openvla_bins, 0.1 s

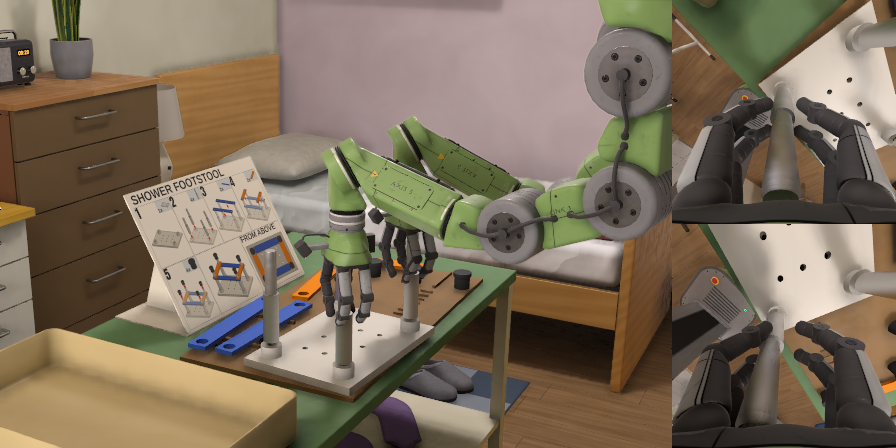R 136 91 1810, -1 96 29, -58 -24 78, 24, tips 20 -20 146, 18 21 146, -18 20 146, -18 -19 146. L 16 149 1603, -1 96 28, -37 -27 89, 25, tips 19 21 147, 18 -20 146, -18 -20 146, -18 20 146. Base. Camera 741, 1 -96 -29

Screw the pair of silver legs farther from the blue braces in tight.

128 128 128 128 128 128 76 128 127 128 128 128 128 128 128 128 128 127 128 128 128 128 128 128 128 71 128 127 128 128 129 128 128 130 128 128 126 128 128 128 128
